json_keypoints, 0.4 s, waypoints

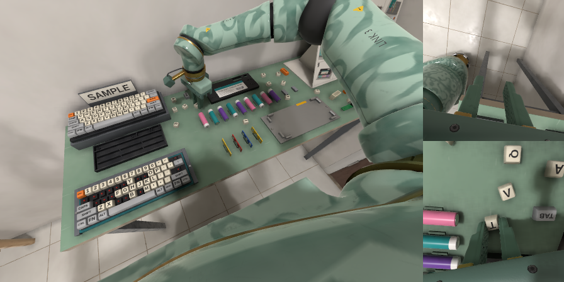R 574 -145 13, 0 0 -100, 95 31 0, 17. L 340 452 121, 0 0 -100, 100 1 0, 30. Base. Head -24 60. Camera 178 -27 439, 46 -20 -87, -40 -92 0
{"right": {"points": [574.7, -144.3, 133.5, 556.6, -150.4, 13.5, 591.9, -138.9, 13.4]}, "left": {"points": [340.1, 452.3, 240.8, 365.2, 452.5, 120.8, 315.2, 451.8, 120.8]}, "base": [0.0, 0.0, 0.000], "head": [-0.414, 1.050]}

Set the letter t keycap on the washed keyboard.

{"right": {"points": [554.4, -114.0, 173.5, 539.4, -121.1, 53.6, 568.7, -107.6, 53.5]}, "left": {"points": [340.0, 452.3, 240.8, 365.1, 452.5, 120.8, 315.1, 451.8, 120.8]}, "base": [0.0, -0.1, 0.000], "head": [-0.413, 1.048]}
